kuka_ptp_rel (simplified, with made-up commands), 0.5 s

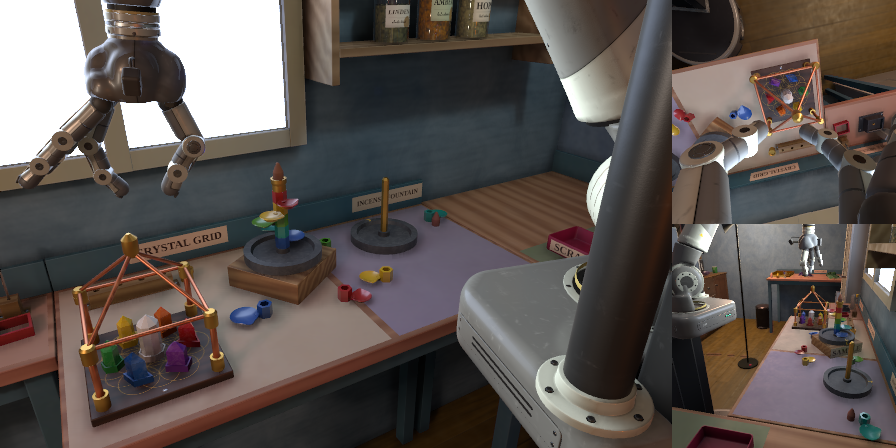R joints -60 24 2 82 -21 82 -52, 336 536 305, -1 10 -100, 1 100 10, 39, tips 0 -32 176, 30 125 157, 0 30 178, -30 123 158. Torso joints 768. Camera -316 446 519, 88 -23 -42, -25 -97 -1

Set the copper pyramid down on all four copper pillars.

END
